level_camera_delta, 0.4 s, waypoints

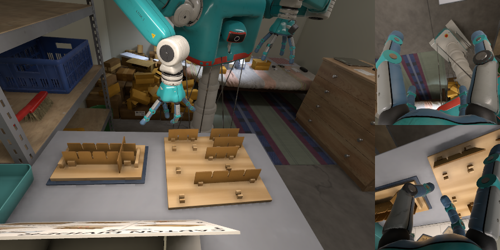R -25 354 524, -1 100 1, 55 1 -83, 20, tips 0 -16 123, 92 0 112, 0 17 123, -94 0 110. L 352 187 763, 0 100 0, -75 0 -67, 126, tips 0 73 123, 73 0 123, 0 -73 123, -73 0 123. Base. Camera 486, 5 58 81, 100 -9 0

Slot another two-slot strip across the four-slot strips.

R546515530500545500500t500500500i504500496m500500500r498500498 L500500500 B499500500
